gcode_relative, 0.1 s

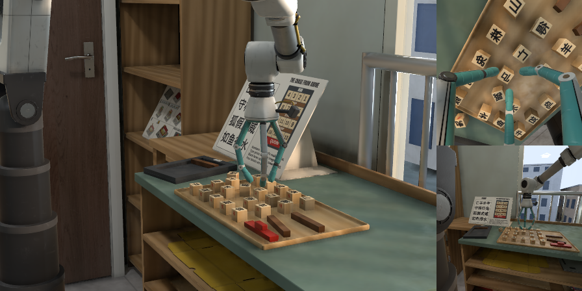R 511 -228 838, 1 -1 -100, -100 -1 -1, 42, tips 0 -27 200, 23 14 199, -24 14 199. Base. Camera -399 -1488 1267, 52 83 -22, 85 -53 0

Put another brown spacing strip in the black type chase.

G91 G1 X-3.4 Y-27.3 Z-1.1 A0.2 B0.2 C-0.9 S41.7
